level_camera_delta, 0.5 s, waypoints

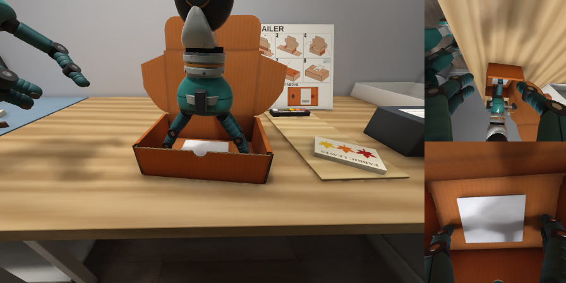R -14 183 249, -2 100 0, 99 2 -11, 126, tips 0 -80 143, 12 82 143, -12 84 142. L -229 47 234, 57 82 -1, 2 1 100, 72, tips 0 45 146, 12 -44 147, -12 -44 146. Base. Head 0 32. Camera 1000, 0 53 85, 100 0 0

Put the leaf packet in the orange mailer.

R499478494500500500500t500500500i500496501m500494501 L500500500t500500499i500500500 B500500500
